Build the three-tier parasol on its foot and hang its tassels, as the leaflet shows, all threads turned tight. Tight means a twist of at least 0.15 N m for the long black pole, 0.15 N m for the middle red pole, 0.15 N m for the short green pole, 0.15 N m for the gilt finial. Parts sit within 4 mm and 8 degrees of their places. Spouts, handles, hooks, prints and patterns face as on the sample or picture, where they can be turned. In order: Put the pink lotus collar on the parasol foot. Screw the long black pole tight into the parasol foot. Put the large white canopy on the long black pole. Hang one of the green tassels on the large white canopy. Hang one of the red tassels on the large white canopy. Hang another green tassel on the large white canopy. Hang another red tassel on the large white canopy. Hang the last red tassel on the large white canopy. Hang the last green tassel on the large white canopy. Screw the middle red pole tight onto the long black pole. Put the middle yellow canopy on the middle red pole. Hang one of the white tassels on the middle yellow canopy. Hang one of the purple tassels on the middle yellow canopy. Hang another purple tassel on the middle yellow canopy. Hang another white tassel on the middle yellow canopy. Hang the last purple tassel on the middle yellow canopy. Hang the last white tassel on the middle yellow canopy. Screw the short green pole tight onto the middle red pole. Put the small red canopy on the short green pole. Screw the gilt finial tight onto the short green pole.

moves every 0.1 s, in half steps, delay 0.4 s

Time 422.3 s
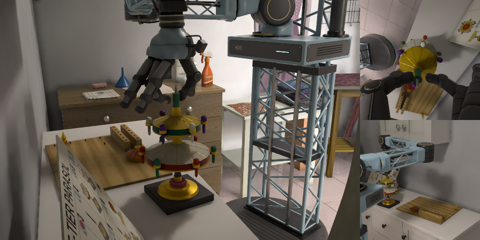C517 R494555462500600500431500427025t500474658i530624658m500523660r470623658e466497574

R502500501499416502500e501506498
R502500501499416502500
R502504501500416500500e500506500
R501496498500416500500e500504500
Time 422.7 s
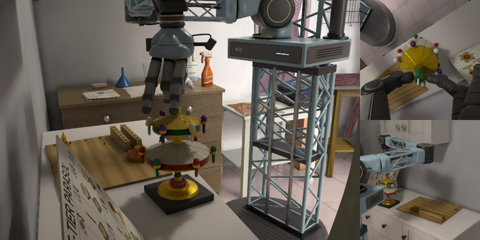C517 R495555462501600500484500401025t500475658i530624657m500523660r470625657e466498573

R502500501500416500500e499508497
R501502503500418500500e500504500
R500498500499418502500e500498500
R501502503499416502500e500504500
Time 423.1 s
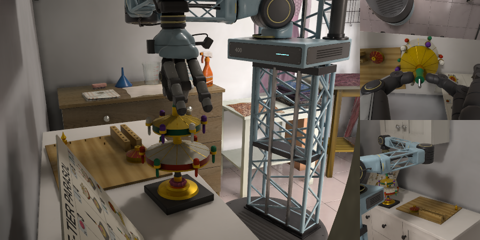C517 R495554462500600500549500413025t500475658i530624657m500523660r470625657e466499573

R500496500500416500500e500502500
R501500503500416500500e500504500
R499502502500416500500e500504500
R499498502499416502500e500500500
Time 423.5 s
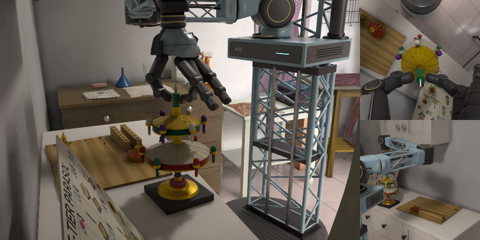C517 R495555463500600500586500448025t500475658i530624657m500523660r470625657e466500573

R501500503499416502500e500502500
R502500501500416500500e500502500
R499500502500416500500e499506502
R497500501500418500500e497504501
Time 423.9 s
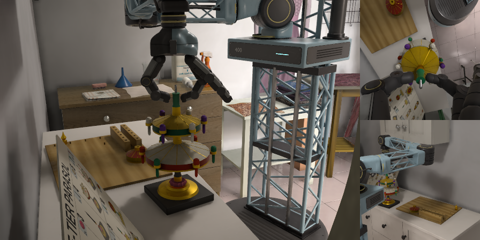C517 R495555463500600500600500506025t500475658i530624657m500523660r470625657e466501574

R499500502499418502500e500502500
R500500500499416502500e500504500
R500498500499416502500e500502500
R497500501500416500500e500502500
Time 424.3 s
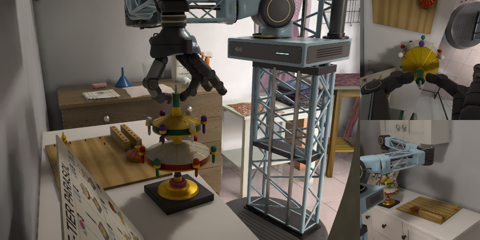C517 R495555463500600500579500561025t500475658i530624657m500523660r470625657e465501574

R497500501500422500500e500502500
R500500500500450500500
R500500500500480500500
hold
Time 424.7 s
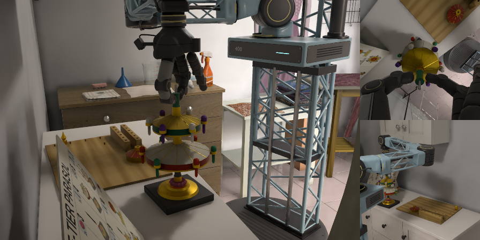C517 R495555463500600500532500595025t500475658i530624657m500523660r470625657e465502574

R500500500
hold
Rt500503500m500497500
R500500500500502500500t500505500m500495500
